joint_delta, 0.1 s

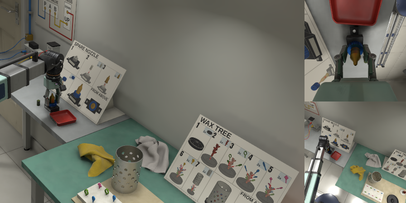R joints -21 90 92 92 0 -91 -68, 649 232 45, 0 0 -100, -100 2 0, 44. Torso joints 599. Camera -167 -1031 922, 69 55 -47, 68 -71 17

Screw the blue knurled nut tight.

R499500500500499504896486
